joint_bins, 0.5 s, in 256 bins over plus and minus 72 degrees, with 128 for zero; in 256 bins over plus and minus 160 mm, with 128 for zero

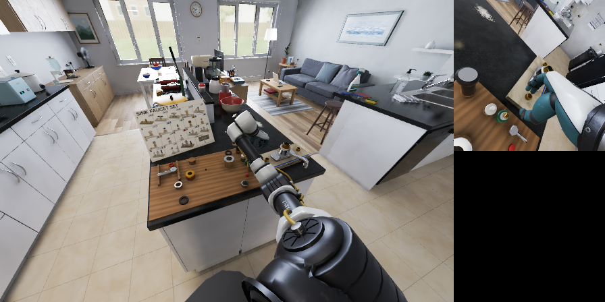R joints 32 40 76 -3 -106 77, 432 -618 124, -1 0 -100, -16 -99 0, 45, tips 15 18 124, 23 77 125, 6 78 125, -10 40 65, -21 39 58. Torso joints 419. Base. Head -42 38. Camera 59 -63 624, 58 -52 -63, -67 -74 0

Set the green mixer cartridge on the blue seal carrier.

130 118 125 119 128 131 133 128 126 128 129 128 128 128 129 127 128 128 128 127 128 129 128 128 128 128 128 128
